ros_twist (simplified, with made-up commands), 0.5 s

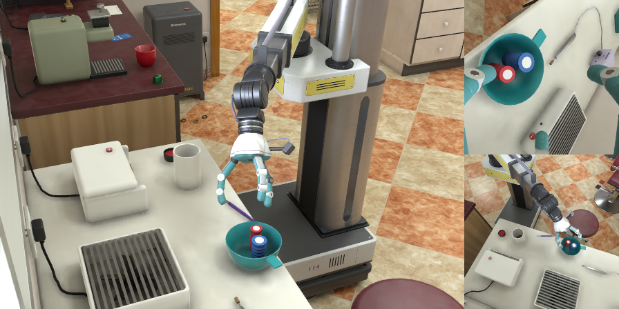R 458 640 152, 26 65 -72, 81 26 53, 113, tips 0 -65 147, 56 32 147, -56 32 147. Camera 883 1576 929, -32 -78 -54, -93 37 1

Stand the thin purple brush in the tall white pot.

twist: {linear: {x: -0.006, y: -0.133, z: 0.016}, angular: {x: -0.42, y: -1.08, z: 0.91}}
gripper: {position: 0.078}
thumb: {thumb_x: 0.000, thumb_y: 0.023, thumb_z: 0.000}
index: {index_x: -0.030, index_y: -0.018, index_z: -0.002}
middle: {middle_x: 0.029, middle_y: -0.017, middle_z: -0.003}
